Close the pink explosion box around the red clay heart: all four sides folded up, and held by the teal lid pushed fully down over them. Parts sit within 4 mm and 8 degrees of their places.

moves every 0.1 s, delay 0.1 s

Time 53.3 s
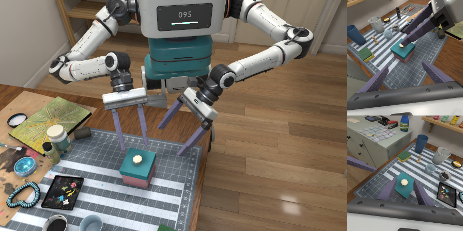C547 R470656367519569431403500474060e398642445 L498663378439570464450501586120e604611437

R492465527 L511480506
R495474520 L507485504
R497484513 L504491502
R498492506 L502496501
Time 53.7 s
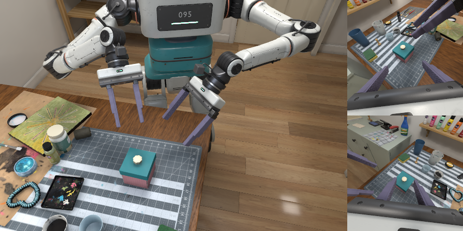C547 R468643377519569430403500474060e395636444 L502655380439570464450501586120e609606440

hold
hold
hold
hold
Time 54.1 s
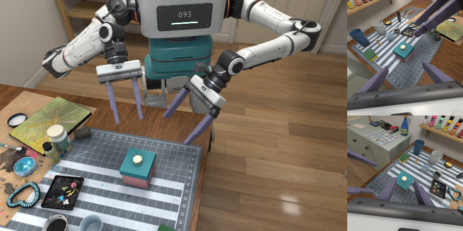C547 R467641378518570431403500474060e394635444 L502655380439571464450501586120e610606440

hold
hold
hold
hold
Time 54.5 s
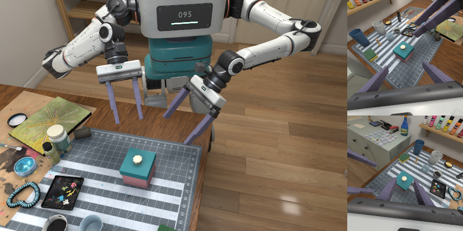C547 R467641378518570431403500474060e394635444 L502655380439571464450501586120e610606440

hold
hold
hold
hold
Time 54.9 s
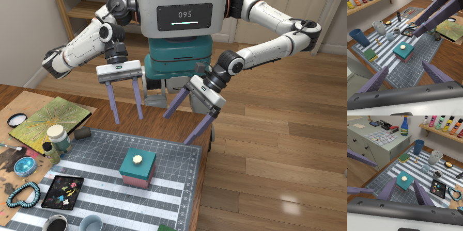C547 R467641378518570431403500474060e394635444 L502655380439571464450501586120e610606440

done
